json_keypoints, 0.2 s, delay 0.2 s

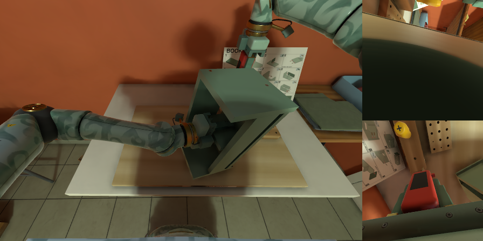R 628 -231 285, 0 -1 -100, -100 1 0, 42. L 410 -145 215, 31 -94 -16, 2 -16 99, 15. Base. Head 0 50. Camera 150 0 557, 64 0 -77, 0 -100 0
{"right": {"points": [628.7, -230.1, 404.8, 659.0, -231.2, 284.6, 597.2, -230.3, 284.9]}, "left": {"points": [372.6, -32.6, 233.5, 410.0, -148.0, 231.7, 409.3, -142.5, 197.6]}, "base": [0.0, 0.0, 0.000], "head": [0.003, 0.872]}

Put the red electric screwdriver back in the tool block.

{"right": {"points": [653.5, -263.2, 378.7, 680.2, -264.5, 258.9, 628.3, -263.8, 258.5]}, "left": {"points": [406.4, -21.2, 270.3, 427.6, -133.6, 232.5, 428.2, -125.5, 214.2]}, "base": [0.0, -0.1, 0.000]}
